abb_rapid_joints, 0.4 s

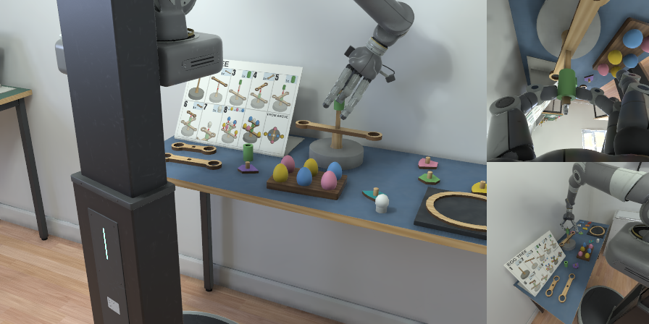R joints 6 70 -26 66 14 97 78, 629 -112 203, -27 46 -85, -87 -50 0, 27, tips 0 -29 157, 30 95 176, 0 22 159, -30 97 176. Torso joints 935. Base. Camera -738 -926 668, 69 61 -39, 66 -75 -1
MoveAbsJ [6.3,69.9,-26.0,66.2,14.5,97.2,78.1], vmax, fine, tool0;
g_MoveTo 27.0;
Set_thumb [0.0,-28.6,157.2];
Set_index [30.3,95.2,175.9];
Set_middle [0.0,21.7,159.4];
Set_ring [-30.3,96.9,175.8];
Set_torso [935.5];
Set_base [0.0,0.0,0.0];

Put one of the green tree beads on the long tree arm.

MoveAbsJ [7.2,76.1,-25.1,62.7,17.8,93.3,79.1], vmax, fine, tool0;
g_MoveTo 12.1;
Set_thumb [0.0,-23.4,155.2];
Set_index [30.3,94.9,176.1];
Set_middle [0.0,13.7,156.3];
Set_ring [-30.3,96.6,176.0];
Set_base [0.1,0.0,0.0];
